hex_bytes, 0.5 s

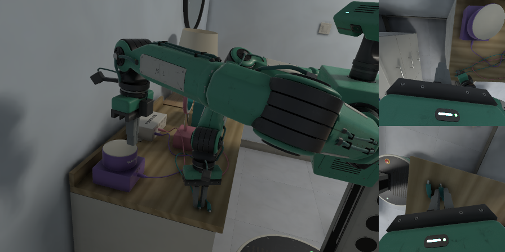R 97 575 697, 2 99 -11, -98 0 -19, 11. L -104 337 622, 0 100 0, 38 1 93, 0. Base. Camera 588, 5 41 91, 99 -12 0

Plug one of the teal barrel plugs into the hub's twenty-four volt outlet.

88A78749B85C80D55BFF67FE8017FE800800800FFF800800800
